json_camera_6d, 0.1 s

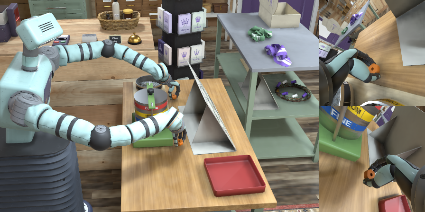R 82 152 1696, 1 86 51, 45 -46 77, 26, tips 13 20 104, 18 58 105, 3 58 105. L 78 -51 2142, 0 86 50, -71 36 -61, 25, tips 12 -19 104, 17 -57 106, 4 -58 105. Base. Camera 1847, -1 -86 -51
{"right": {"position": [0.082, 0.152, 1.696], "rotation": [-0.891, -0.223, 0.395, 0.453, -0.457, 0.765], "gripper": 0.026, "thumb": [0.013, 0.020, 0.104], "index": [0.018, 0.058, 0.105], "middle": [0.003, 0.058, 0.105]}, "left": {"position": [0.078, -0.051, 2.142], "rotation": [0.703, 0.355, -0.616, -0.711, 0.355, -0.607], "gripper": 0.025, "thumb": [0.012, -0.019, 0.104], "index": [0.017, -0.057, 0.106], "middle": [0.004, -0.058, 0.105]}, "base": [0.000, 0.000, 0.000]}

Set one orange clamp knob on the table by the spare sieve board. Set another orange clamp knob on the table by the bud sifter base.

{"right": {"position": [0.081, 0.180, 1.712], "rotation": [-0.834, -0.272, 0.479, 0.551, -0.430, 0.715], "gripper": 0.011, "thumb": [0.015, 0.039, 0.099], "index": [0.017, 0.047, 0.102], "middle": [0.003, 0.052, 0.103]}, "left": {"position": [0.079, -0.043, 2.148], "rotation": [0.699, 0.358, -0.619, -0.715, 0.362, -0.598], "gripper": 0.011, "thumb": [0.014, -0.039, 0.099], "index": [0.017, -0.043, 0.102], "middle": [0.004, -0.052, 0.103]}, "base": [0.000, 0.000, 0.000]}
